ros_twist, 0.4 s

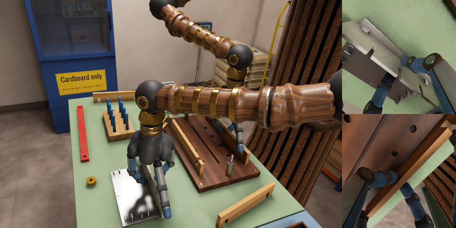R 334 70 923, 0 0 -100, -99 13 0, 13, tips 0 -17 178, 117 0 176, 0 15 178, -124 -1 174. L 670 201 896, 0 0 -100, -100 0 0, 18, tips 0 19 179, 146 0 158, 0 -18 179, -145 0 159. Base. Camera 829 722 1475, -32 -78 -53, -94 35 5

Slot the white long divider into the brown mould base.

right_twist: {linear: {x: -0.002, y: -0.001, z: 0.072}, angular: {x: 0.00, y: 0.00, z: 0.00}}
right_gripper: {position: 0.026}
right_thumb: {thumb_x: 0.000, thumb_y: -0.005, thumb_z: 0.003}
right_index: {index_x: 0.051, index_y: 0.000, index_z: -0.033}
right_middle: {middle_x: 0.000, middle_y: 0.007, middle_z: 0.000}
right_ring: {ring_x: -0.032, ring_y: 0.003, ring_z: -0.025}
left_twist: {linear: {x: 0.003, y: -0.001, z: -0.016}, angular: {x: 0.00, y: 0.00, z: 0.00}}
left_gripper: {position: 0.005}
left_thumb: {thumb_x: 0.000, thumb_y: -0.020, thumb_z: 0.002}
left_index: {index_x: 0.000, index_y: 0.000, index_z: 0.000}
left_middle: {middle_x: 0.000, middle_y: 0.019, middle_z: 0.001}
left_ring: {ring_x: 0.000, ring_y: 0.000, ring_z: 0.000}
cmd_vel: {linear: {x: 0.000, y: 0.000}, angular: {z: 0.000}}
